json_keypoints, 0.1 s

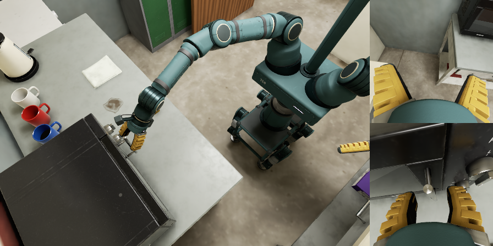R 866 -218 188, 69 0 -72, 0 -100 0, 51. L 409 349 294, 82 0 -57, 0 -100 0, 87. Camera 869 169 950, -24 -36 -90, -77 64 -5
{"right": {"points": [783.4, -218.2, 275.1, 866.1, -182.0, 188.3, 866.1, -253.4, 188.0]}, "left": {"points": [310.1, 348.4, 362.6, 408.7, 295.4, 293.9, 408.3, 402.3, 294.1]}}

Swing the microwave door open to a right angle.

{"right": {"points": [792.9, -219.0, 264.8, 875.9, -183.7, 178.3, 875.9, -253.8, 178.0]}, "left": {"points": [310.0, 348.3, 362.6, 408.6, 295.2, 293.9, 408.3, 402.3, 294.1]}}
